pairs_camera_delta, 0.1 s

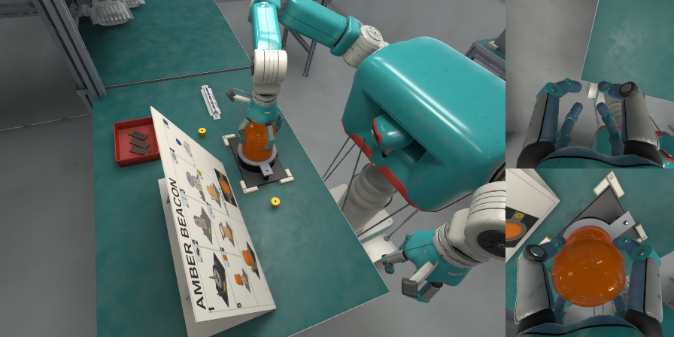R 18 -95 735, -8 59 81, 90 -30 31, 87, tips 0 -52 124, 50 0 123, 0 48 123, -50 0 123. L 274 185 468, -6 59 81, -98 -18 6, 36, tips 0 25 123, 25 0 123, 0 -25 123, -25 0 123. Camera 1398, 7 -59 -81

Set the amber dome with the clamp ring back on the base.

R: position x=+0 y=+1 z=+0 grip=-15 thumb thumb_x=+0 thumb_y=+7 thumb_z=+0 index index_x=-19 index_y=+3 index_z=-2 middle middle_x=+0 middle_y=-17 middle_z=-2 ring ring_x=+18 ring_y=+3 ring_z=-2 | L: grip=-1 index index_x=+0 index_y=+0 index_z=+0 middle middle_x=+0 middle_y=+0 middle_z=+0 ring ring_x=+0 ring_y=+0 ring_z=+0
